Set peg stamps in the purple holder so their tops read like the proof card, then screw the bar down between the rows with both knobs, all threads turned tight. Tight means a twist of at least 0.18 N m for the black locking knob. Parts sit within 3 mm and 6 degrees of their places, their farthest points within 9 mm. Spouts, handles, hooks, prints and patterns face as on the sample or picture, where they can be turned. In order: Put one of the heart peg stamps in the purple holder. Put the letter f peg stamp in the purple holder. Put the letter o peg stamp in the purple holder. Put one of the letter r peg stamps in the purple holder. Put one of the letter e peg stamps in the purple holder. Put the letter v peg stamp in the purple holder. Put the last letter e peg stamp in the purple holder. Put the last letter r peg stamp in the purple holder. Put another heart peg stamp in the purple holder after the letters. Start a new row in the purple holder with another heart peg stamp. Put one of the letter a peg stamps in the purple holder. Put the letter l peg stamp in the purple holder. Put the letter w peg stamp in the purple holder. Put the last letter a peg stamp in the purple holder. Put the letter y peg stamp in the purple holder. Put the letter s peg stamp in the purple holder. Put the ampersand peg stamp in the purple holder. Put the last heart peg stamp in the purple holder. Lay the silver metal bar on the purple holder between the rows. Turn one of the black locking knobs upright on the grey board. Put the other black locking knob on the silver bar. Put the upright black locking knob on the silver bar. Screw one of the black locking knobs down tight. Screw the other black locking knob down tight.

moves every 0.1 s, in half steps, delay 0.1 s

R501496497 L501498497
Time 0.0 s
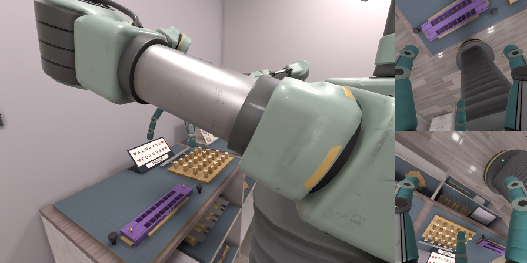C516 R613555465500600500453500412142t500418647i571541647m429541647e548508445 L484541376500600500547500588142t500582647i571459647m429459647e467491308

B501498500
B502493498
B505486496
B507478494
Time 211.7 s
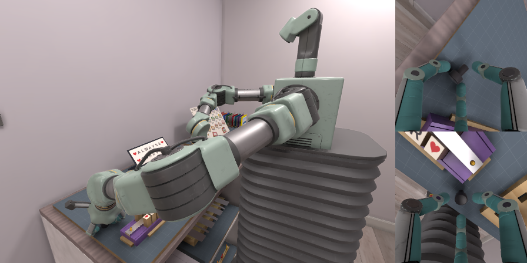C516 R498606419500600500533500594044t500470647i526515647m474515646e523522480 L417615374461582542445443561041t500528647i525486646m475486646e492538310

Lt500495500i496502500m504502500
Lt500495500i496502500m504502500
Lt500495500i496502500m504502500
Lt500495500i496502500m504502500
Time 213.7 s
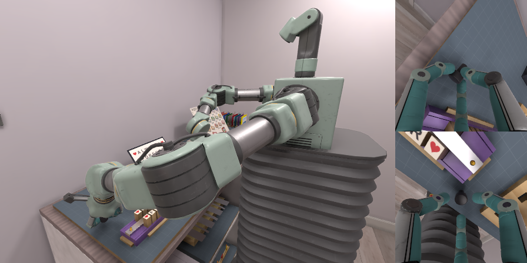C516 R498606419500600500533500594044t500470647i526515647m474515646e523522480 L417608374461582542445443561017t500508646i518490646m482490647e493535308

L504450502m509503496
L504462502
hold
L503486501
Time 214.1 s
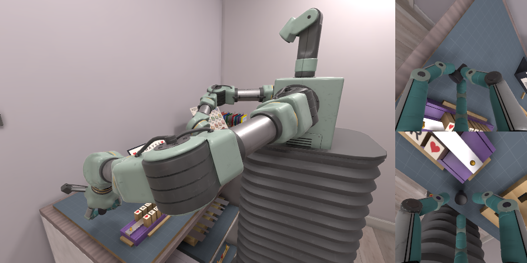C516 R498606419500600500533500594044t500470647i526515647m474515646e523522480 L417601374461582542445443561016t500508646i519490646m482490646e494533307

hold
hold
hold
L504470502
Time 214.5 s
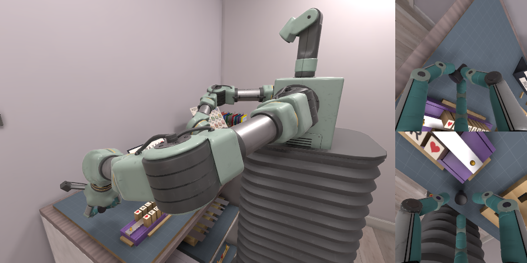C516 R498606419500600500533500594044t500470647i526515647m474515646e523522480 L417600374461582542445443561016t500508646i519491646m482490646e494532307

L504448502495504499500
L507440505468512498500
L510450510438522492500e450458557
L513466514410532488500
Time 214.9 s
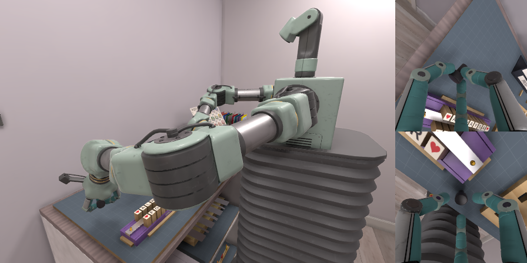C516 R498606419500600500533500594044t500470647i526515647m474515646e523522480 L418594374463585538446447566016t500508646i519491646m482490646e494530307

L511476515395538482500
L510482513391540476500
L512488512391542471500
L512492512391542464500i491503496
